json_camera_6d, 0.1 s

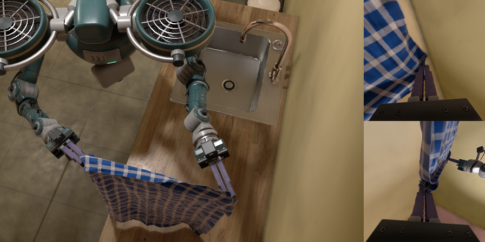R -257 104 921, 67 36 -65, 67 -67 32, 3. L 112 174 834, 31 77 -57, 91 -42 -7, 3. Camera 1458, 0 -44 -90
{"right": {"position": [-0.257, 0.104, 0.921], "rotation": [0.318, 0.648, 0.692, 0.668, -0.671, 0.321], "gripper": 0.003}, "left": {"position": [0.112, 0.174, 0.834], "rotation": [0.292, 0.490, 0.822, 0.905, -0.418, -0.072], "gripper": 0.003}}

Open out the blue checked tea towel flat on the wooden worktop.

{"right": {"position": [-0.259, 0.103, 0.922], "rotation": [0.322, 0.648, 0.690, 0.667, -0.673, 0.320], "gripper": 0.005}, "left": {"position": [0.115, 0.174, 0.834], "rotation": [0.284, 0.489, 0.825, 0.905, -0.422, -0.062], "gripper": 0.005}}
